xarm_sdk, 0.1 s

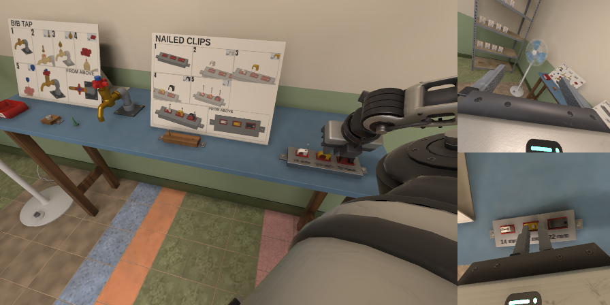R 219 -518 59, 31 -34 -89, -76 -65 -1, 17. L 326 499 424, 99 9 -7, 10 -97 23, 110. Head -40 44. Camera 103 -53 431, 55 -46 -70, -64 -77 0
right.set_servo_cartesian([218.5, -518.1, 59.1, -179.3, -27.3, -49.5])
right.set_gripper_position(132)
left.set_servo_cartesian([326.3, 499.3, 424.1, 106.5, -75.9, 79.0])
left.set_gripper_position(850)
head.move(-40.0, 44.4)

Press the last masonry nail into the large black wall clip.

right.set_servo_cartesian([218.4, -518.5, 59.5, -179.3, -27.3, -49.5])
left.set_servo_cartesian([326.5, 499.0, 424.0, 106.5, -75.9, 79.0])
